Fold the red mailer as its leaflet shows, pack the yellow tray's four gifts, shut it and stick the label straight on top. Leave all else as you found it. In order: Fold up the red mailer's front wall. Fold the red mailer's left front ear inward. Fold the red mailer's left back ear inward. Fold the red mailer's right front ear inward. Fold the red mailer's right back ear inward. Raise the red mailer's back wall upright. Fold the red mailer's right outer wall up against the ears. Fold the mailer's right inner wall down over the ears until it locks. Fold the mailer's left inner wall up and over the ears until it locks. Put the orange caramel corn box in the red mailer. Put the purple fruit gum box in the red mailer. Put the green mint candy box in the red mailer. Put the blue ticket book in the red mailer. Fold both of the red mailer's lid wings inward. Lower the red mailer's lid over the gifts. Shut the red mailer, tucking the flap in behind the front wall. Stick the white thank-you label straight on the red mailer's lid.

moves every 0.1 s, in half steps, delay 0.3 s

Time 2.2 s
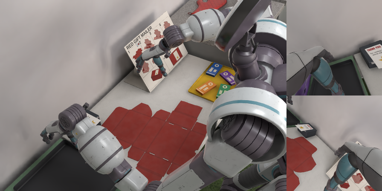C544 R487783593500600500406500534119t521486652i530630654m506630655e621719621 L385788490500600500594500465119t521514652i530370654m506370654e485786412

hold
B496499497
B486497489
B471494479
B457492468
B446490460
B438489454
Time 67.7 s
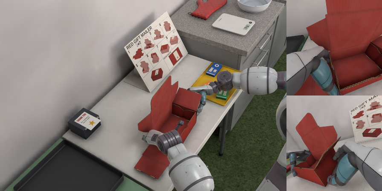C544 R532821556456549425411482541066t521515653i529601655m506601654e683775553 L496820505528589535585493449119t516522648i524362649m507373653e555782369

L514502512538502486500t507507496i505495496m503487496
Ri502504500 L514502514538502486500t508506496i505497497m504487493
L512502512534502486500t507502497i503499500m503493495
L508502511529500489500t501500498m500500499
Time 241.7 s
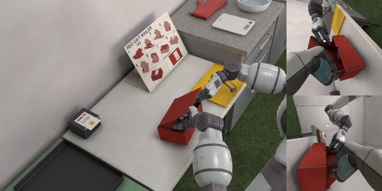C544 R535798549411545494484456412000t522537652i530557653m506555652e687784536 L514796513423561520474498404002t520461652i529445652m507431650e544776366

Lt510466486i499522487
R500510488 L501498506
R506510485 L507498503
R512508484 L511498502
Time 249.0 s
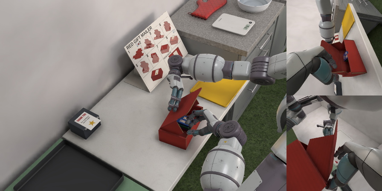C544 R510803544467566433511432428098t522499653i530617655m506617655e617762557 L530786497424562522491523403020t522462654i530422654m506421654e530758351

L531474513533480493500
L532472521533482493500
L531472525533482493500
L529472528536480494500
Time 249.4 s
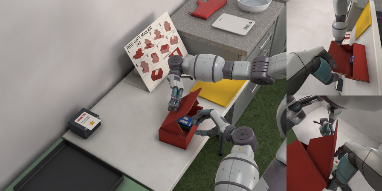C544 R510802544467566433511432428098t522499653i530617655m506617655e617762557 L536782495425561525504543410020t522462654i530422654m506422654e539764349

L529472530535480492500
L525472530533480493500e560550547
L522472533533482493500e553544552
L517474542533482493500e554544560
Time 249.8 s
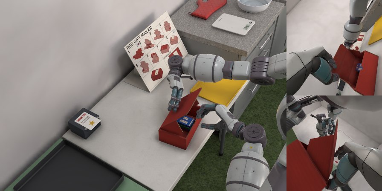C544 R510803544467566433511432428098t522499653i530617655m506617655e617762557 L542776500425559530519562424020t522462654i530422654m506422654e551775355

L513474555535482492500e557544576
L506472564535480492500e555542590
L501476571533482493500e550538597
L497480569531482493500e544530596
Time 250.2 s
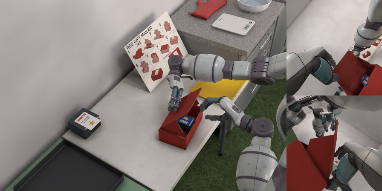C544 R510803544467566433511432428098t522499653i530617655m506617655e617762557 L547770508425556534533577446020t522462654i530422654m506422654e566786369

L496482561527484493500e524520587
L495484545521488494500e503508566
L498494523e493502534
hold
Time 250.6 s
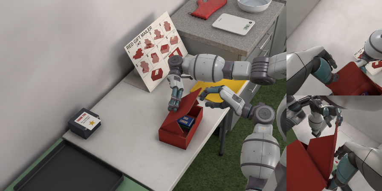C544 R510803544467566433511432428098t522499653i529618655m506617655e617762557 L547765521424553537543584467020t522462654i530422654m506422654e573792383

hold
hold
R500500498500502500500 L484510501497504496500
R501500496500504498500 L468520501497506492500
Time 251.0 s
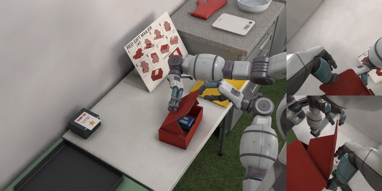C544 R510803545467566433511432428098t522499653i530617655m506617655e617762557 L546763527423552537546586478020t522462654i530422654m506422654e574793392

R501500494500506498500 L462528504497504492500
R501500494502506498500 L471528507
L479526509
L485520509
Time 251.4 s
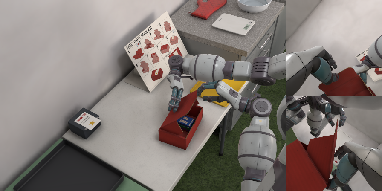C544 R510803544467566433510432428098t522499653i530617655m506617655e618763557 L544765527425554538548584475020t522462654i530422654m506422654e572792390

hold
L496504501
hold
L500500500t500495499i500503500m500504500
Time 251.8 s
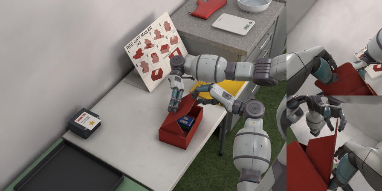C544 R510803543466567434507432427098t521499653i530617655m506617655e620764557 L539770528426555538549583475020t522462654i530422654m506422654e570792390

Ri501500500 Lt500494499i500504500m500505500
Li500504500m500505500
Lt499496500i500504500m500505500
Li500504500m500505500
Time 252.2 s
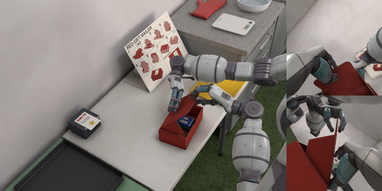C544 R510803543466567434507432427098t521499653i530617655m506617655e620764557 L538771528426555538549583475016t522460653i530423654m506424655e570792390

Lt500497500i500505500m500505500
Ri500499500 Lt500496500i500505500m500500499
Lt500496500i500505500
Lt500496500i500505500m500499500
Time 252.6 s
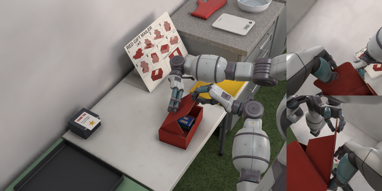C544 R510803543466567434507432427098t521499653i530617655m506617655e620764557 L538771529426555538549583475006t521456653i530428655m506429655e570792390

Lt501495498i499504498m500503499
Lt502481492i499513494m500508497
Lt504469486i499521490m501511495
Lt505467484i499523489m501511495
